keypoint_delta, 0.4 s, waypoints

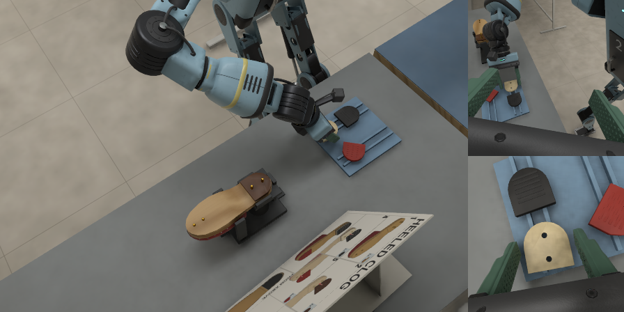R 160 995 634, 46 85 24, 47 -1 -88, 64. L 362 685 849, -87 43 -23, -13 25 96, 110. Camera 1026, -6 87 49, 100 7 0

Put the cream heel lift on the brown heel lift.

R500500500511499479489500521 L500500500
